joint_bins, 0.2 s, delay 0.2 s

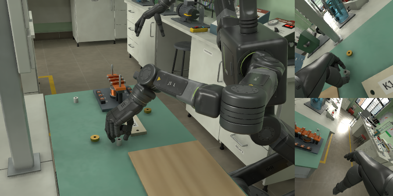R joints 13 124 23 126 105 -62 49, 415 -286 219, 0 0 -100, 100 0 0, 96, tips 15 -12 123, 21 106 124, 4 106 125, -13 107 122, -28 104 102. L joints 111 65 -102 120 56 -76 79, 513 300 26, 0 0 -100, -94 -33 0, 14, tips 15 -27 124, 15 -67 125, 7 -44 74, -10 -40 66, -21 -39 60. Torso joints 170. Base. Camera 436 1139 556, -1 -91 -42, -100 0 2

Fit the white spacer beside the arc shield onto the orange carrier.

128 128 128 128 128 128 128 255 128 128 128 128 128 128 128 128 128 128 128 128 128 128 128 128 128 128 128 128 128 128 11 127 126 128 128 130 128 128 128 128 128 128 128 128 128 128 128 128 128 128
